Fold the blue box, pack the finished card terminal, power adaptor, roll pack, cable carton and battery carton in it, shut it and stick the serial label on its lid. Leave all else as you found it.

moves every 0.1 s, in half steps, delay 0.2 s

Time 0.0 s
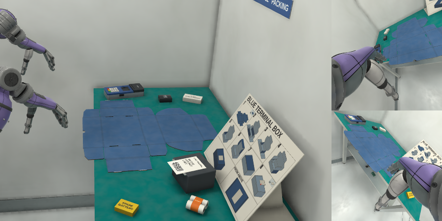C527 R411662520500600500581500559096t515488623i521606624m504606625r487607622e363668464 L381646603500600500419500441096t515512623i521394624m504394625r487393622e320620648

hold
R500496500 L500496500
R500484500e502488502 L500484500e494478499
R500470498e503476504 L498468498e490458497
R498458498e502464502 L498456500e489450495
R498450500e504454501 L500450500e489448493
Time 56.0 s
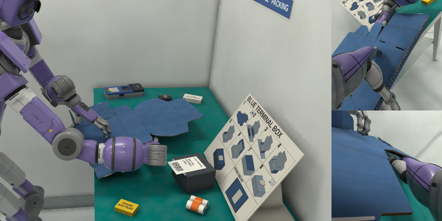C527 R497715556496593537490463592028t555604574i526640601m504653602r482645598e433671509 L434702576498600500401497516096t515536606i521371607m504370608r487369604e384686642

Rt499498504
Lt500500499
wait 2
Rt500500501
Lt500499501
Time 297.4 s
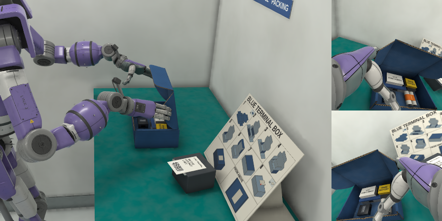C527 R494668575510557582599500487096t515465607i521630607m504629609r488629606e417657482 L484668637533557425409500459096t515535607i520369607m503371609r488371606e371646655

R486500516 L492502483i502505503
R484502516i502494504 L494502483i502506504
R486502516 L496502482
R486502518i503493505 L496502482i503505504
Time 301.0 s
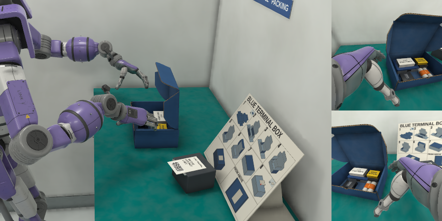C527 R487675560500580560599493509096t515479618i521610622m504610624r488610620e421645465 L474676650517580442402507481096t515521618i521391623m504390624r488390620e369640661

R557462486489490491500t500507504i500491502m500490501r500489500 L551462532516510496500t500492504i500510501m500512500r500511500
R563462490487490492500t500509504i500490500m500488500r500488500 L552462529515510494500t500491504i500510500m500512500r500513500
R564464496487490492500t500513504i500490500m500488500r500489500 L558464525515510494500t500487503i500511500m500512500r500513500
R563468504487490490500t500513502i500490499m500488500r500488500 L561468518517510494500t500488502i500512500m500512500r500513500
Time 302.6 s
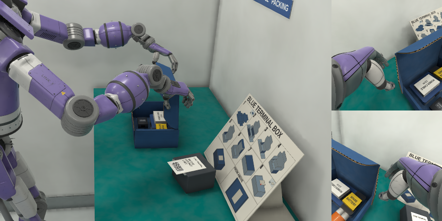C527 R521657569508593536591479535051t515514625i521579626m504580626r488581622e449631484 L509658652517593468402521507052t515487625i521420626m504419625r488419621e406624652

R498502514 L503500479
R498504518 L505500475
R499504520 L505502475
R495502523 L503502475
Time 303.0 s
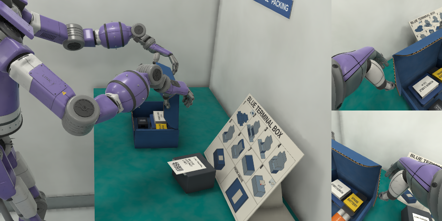C527 R521658572507593536592479535052t515513625i521580625m504581625r488581622e449632487 L510658648517593468402521507052t515487625i521420626m504419625r488419621e406625651

R493500523 L501502476
R495498521 L501500476e494502503
R494498519 L499500476t501499500
R494498519 L499500476
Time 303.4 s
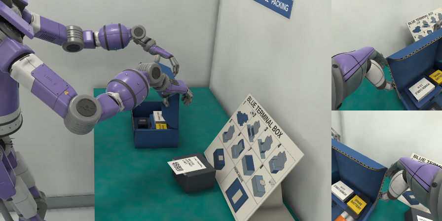C527 R519658577507593536591479535053t514513625i521580625m504581625r488581622e450633490 L510658642517593468402521507053t514488625i521420626m504419625r488419621e406626651

R494498519 L499502476
R496498513 L500502486
Rt503501500 Lt503499500
hold
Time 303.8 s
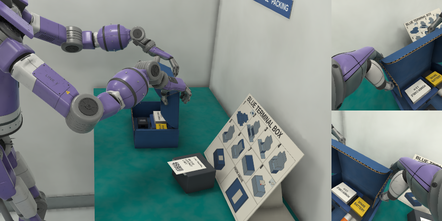C527 R518658580507593536591479535053t513512625i521580625m504581625r488581622e450634493 L510658638517593468402521507052t513487624i521420626m504419625r488419621e405627651

hold
Rt504502499 Lt503500500
R496500501 L496500499
R482504500501500496500 L486500498499500496500t503500500
R467506498503500492500 L473502495499500490500t504500500
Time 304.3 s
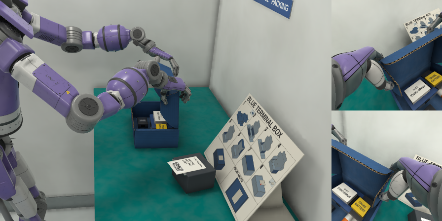C527 R518658580508593536591479535052t514513624i521580625m504581625r488581622e450634493 L510658638517593468402521507051t514486624i521420626m504419625r488419621e405627651

R461508497505500489500 L467504496498500488500
R463510495505500489500t503500501 L467508496498502488500
R469512496504500487500 L469508496498502486500
R473512497504498487500 L471508498498500486500
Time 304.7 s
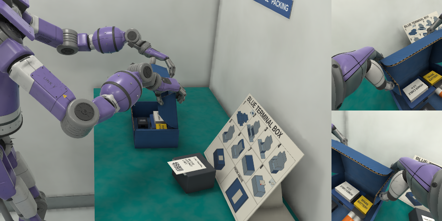C527 R511659579515591539589471534052t515514624i521582625m504581625r488581622e445638488 L504659637525591467405529508052t515487624i521420626m504419625r488419621e396633654

R475512497504498487500t503499501i500497500 L473510497498500486500
R475512495507498489500 L475512497498502486500
R473512495507498489500 L475514495498502488500
R473514497504498487500t502500500i500496500 L473514495498502488500
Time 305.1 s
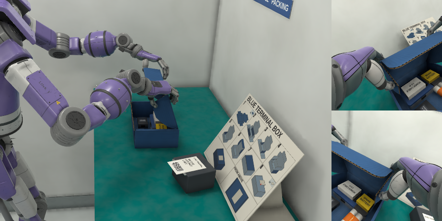C527 R507661579522588542586462534053t516514625i521582625m504581625r488581622e439643484 L499661637533588466408538508052t516487624i521420626m504419625r488419621e386638656

R473514497504498487500e472518486 L471516498498502486500t502500500
R475514497505498489500 L474514501498502488500
R486510500t501501499 L484508502499500494500t501500500
R496504501502500498500i501497499
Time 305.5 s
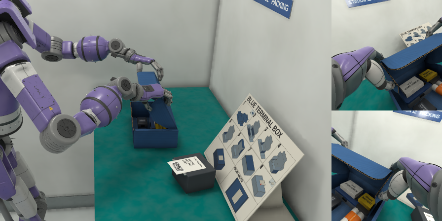C527 R501664578530584546581452533053t516512625i521581626m504581625r488581622e433647480 L493664636542584465413548509053t516487624i521418626m504419625r488419621e378642656

Ri501497499 Li499503499
Rt501502500 Li499504499
R498502500t500502500 L496502499500500498500
R492508499501500494500i500497500 L488510500501500492500i500504500
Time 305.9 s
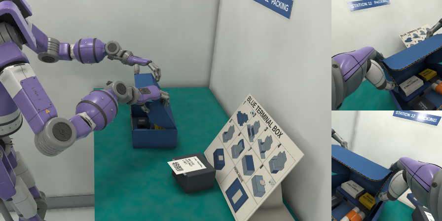C527 R501665578531583547581451533053t516512624i521580625m504581625r488581622e432647480 L492664636543583465413548509053t516487624i521418625m504419625r488419621e377643656

R484516498500500486500t500503500 L480518499500500488500t500499500
R479520497502500484500 L476522499502500486500
R478522499502500484500 L476522499502500484500i500505500
R480522499502502486500i500499501 L478524499502500484500
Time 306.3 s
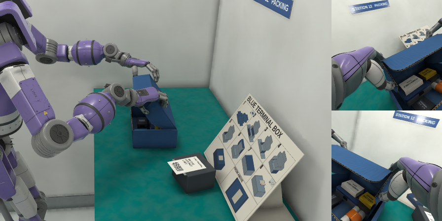C527 R498667577537580547577445533052t515513624i521579625m504581625r488581622e426651480 L489667636549580466417555510053t515487624i521418625m504419625r488419621e372646655

R479524497502502486500 L480526499502500486500i500506500
R479526497502500484500t502503501i500500501 L480526499502500486500
R482524498502500486500 L482524498500500486500
R490516499501500492500 L490516499i499506500
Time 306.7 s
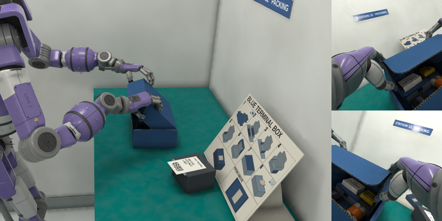C527 R494672576547574548570436532051t514514624i521579626m504581625r488581622e416657481 L485672636558574467424564511053t514487624i521419625m504419625r488419621e366651651

Rt502501500 L496506501500500498500t502500501
Ri499500499
Li500506499
L503496504500500502500t502499500
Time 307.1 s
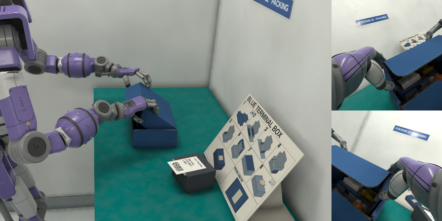C527 R493674576549572549567433531051t515514625i521579626m504581625r488581622e412659482 L484674636561572467427567511053t514487625i521419626m504419625r488419621e364654648

Ri500501500 L511476519505504507500
Rt502501499 L520456530510508513500
Rt502500499 L535446522512510517500i500501500
Rt502499500 L549448504513510521500t500500499i500496501
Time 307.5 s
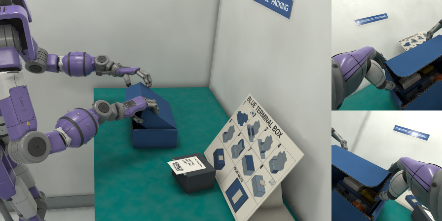C527 R493674576549572549567433531051t515515624i521581625m504581625r488581622e412659482 L486669639556576468424563516050t516487625i521424625m504419625r488419621e368649653

Rt502498500i501499500 L557454490513510521500t499500500
L560464482513510521500i500496500
Ri501498500 L554484469513510519500t499500500
Rt501498500 L548498453513510519500
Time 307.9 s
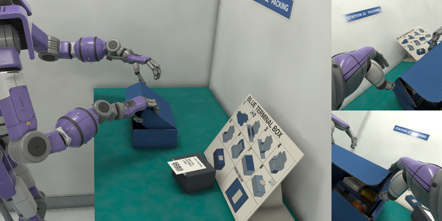C527 R493674576549572549567433531051t515515624i521581625m504581625r488581622e412659482 L495661638544585471418551526051t516487624i521421626m504419625r488419621e384638657

L541514440513508519500
R498500500 L538520433512508517500
Rt501499501 L535522427512510517500
Ri500497500 L531522425512510517500
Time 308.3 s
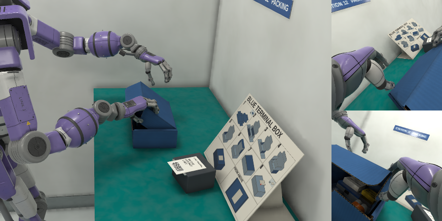C527 R493674576549572549567433531053t515513624i521581625m504581625r488581622e412659482 L505662628529593477414536536052t515486624i521420625m504419625r488419621e400633651

L525524430512508513500
L522530435509506511500
L513536446505504509500
R498494498i499497500e507494491 L505538459505504505500
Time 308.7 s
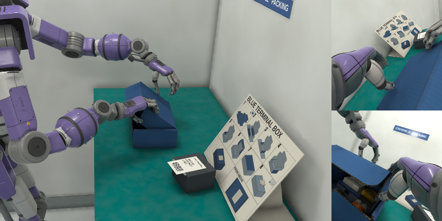C527 R493674576549572549567433531053t515512625i521581625m504581625r488581622e412659482 L511668612516597483413522545052t515486624i521420625m504419625r488419621e411630640

R490470485498500500500t501501500 L499524480
R479450475496500499500 L499506494500500502500
R459450481494500499500i500501500 Lt501502500
R444466491494500499500t500501500
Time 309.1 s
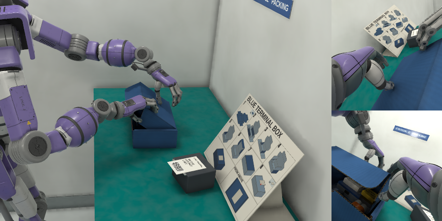C527 R491670574549573548567433532052t515512625i521578625m504581625r488581622e413656477 L512674605512598486413517547050t514485624i521420625m504419625r488419621e414631636

R433478499494500499500t499500500i500502500 L498502500t502503500
R428486503492502499500
R434496517490502499500e475514511 Lt503504501
R444506534490500499500
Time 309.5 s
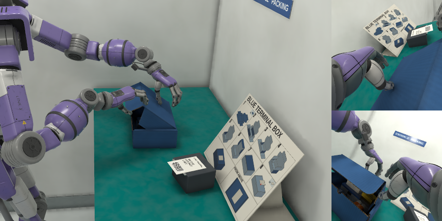C527 R478663572550575544567434535052t515513625i521580625m504581625r488581622e408656474 L512674605511598486413517547050t514485624i521420625m504419625r488419621e414631636

R452512551492500499500 Lt503505501
R458514562492500499500 Lt504505500
R470514566492500499500 Lt504505500
R482516565e499522567
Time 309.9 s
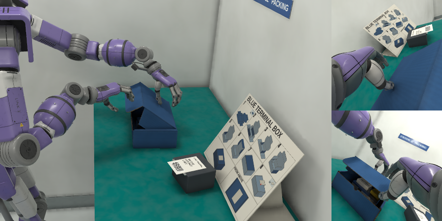C527 R466665580551577538567437539052t515513625i521580625m504581625r488581622e403662484 L512674605511598486413517547051t514485624i521420625m504419625r488419621e414631636

R487514566496500501500 Lt504506500
R489514566
R487512570498500498500
R486512562498500498500 Lt503505501
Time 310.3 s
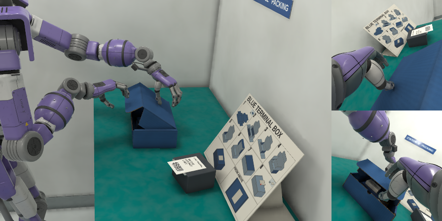C527 R462668597551579535567438542052t515513625i521580625m504581625r488581622e402667499 L512674605511598486413517547052t515486624i521420625m504419625r488419621e414631636

R491506538
R497502510 Lt503506501
hold
hold
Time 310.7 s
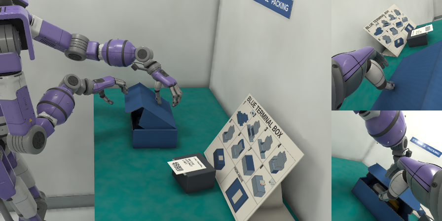C527 R460670606552579534566438542052t515513625i521580625m504581625r488581622e401668508 L512674605511598485413517547052t516486625i521420625m504419625r488419621e414631636

R504506497 L498504500
R506514497 Lt502505500
R508518497e507498493 L498506500
R506518497
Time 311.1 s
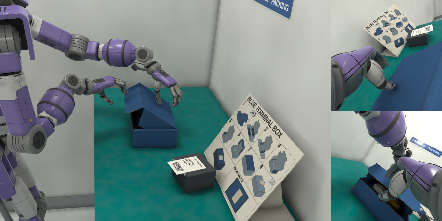C527 R460671605552579534566438542052t515513625i521580625m504581625r488581622e401668507 L512674605511598485413517547053t516487625i521420625m504419625r488419621e414631636

R506518499 L496506501
R504520501 L496506501t501504499
R504518501
R504518499 L498504500
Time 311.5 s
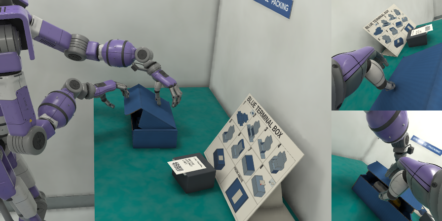C527 R462675605552579534566438542052t515513625i521580625m504581625r488581622e401668506 L512675605511598485413517547053t516487625i521420625m504419625r488419621e413631636

R506518499
R508516501 L496502501t500504500
R508516501r499500500 L496502501
R508516501 L498504500t500503501
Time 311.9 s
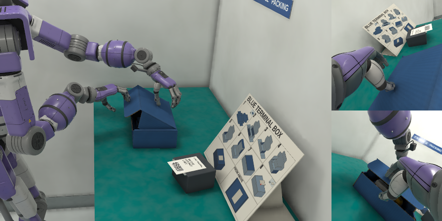C527 R463679605552578534566438542052t515513625i521580625m504580625r488581621e401668506 L511675605511598485413517547053t516488624i521420625m504419625r488419621e413632636

R510518501
R512516500 L498504500t500502501
R512516502
R512514502r499502501
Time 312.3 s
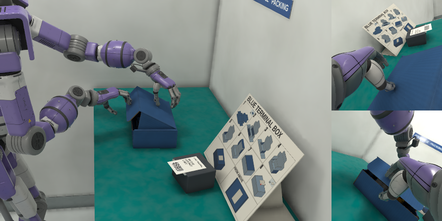C527 R465682605552578534566438542052t515513625i521580625m504580625r488580621e401668507 L511676605511598485413517547054t516488625i521420625m504419625r488419621e413632636

R510508501r499503501 L500502500
Lt499501500
Rr499504501
hold
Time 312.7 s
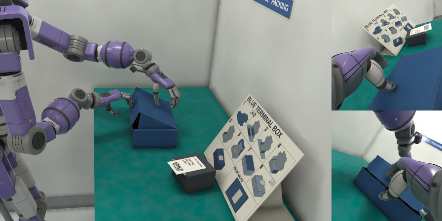C527 R466684606552578534566438542052t515513625i521580625m504580625r488579621e401668507 L511676605511598485413517547054t516488625i521420625m504419625r488419621e412632637

R504502499r499505501 Lt499500500
R506502501
R510502501
R512500500
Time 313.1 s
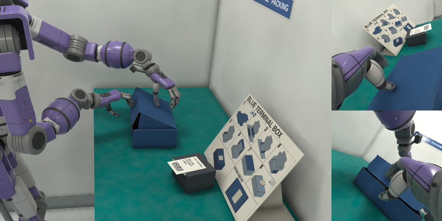C527 R467685606552578534566438542052t515513625i521580625m504580625r487579622e401668507 L510676605511598485413517547053t515488625i521420625m504419625r488419621e412632637

R514500502r499506500 Lt500500499
Lt500500499
hold
R504502499r500507501
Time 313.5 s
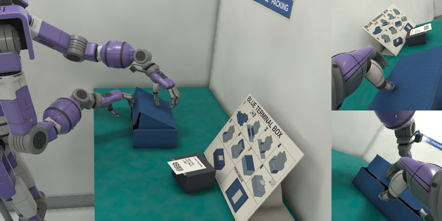C527 R468684606552578534566438542052t515513625i521580625m504580625r487579621e402667508 L510676605511598486413517547053t515487624i521420625m504419625r488419621e412632637

hold
hold
R502510500 L498506498t501500501e497498506
R500518500 L496508499
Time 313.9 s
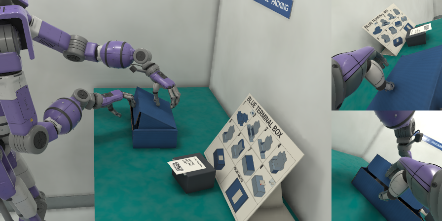C527 R468685606552578534566438542052t515513625i521580625m504580625r488581622e402667508 L510676605511598486413517547052t514487624i521420625m504419625r488419621e412632637

R498520500 L494510499
R498516500r499505500 L496510497
R498516500 L496510499t502502500
R498512500e505498495 L496510501
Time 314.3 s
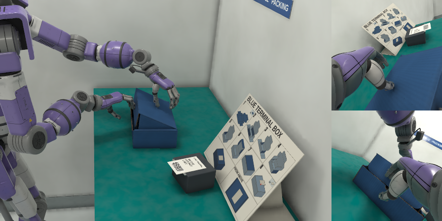C527 R468688606552578534566438542052t515513625i521580625m504580625r488582622e401668508 L510677605512598486413517547051t514485624i521420625m504419625r488419621e412632638

R494506499 L496510501
R490500497 L498510500t503503500
R485496492r499503500 L496512499
R482494484 L496510499t503504501
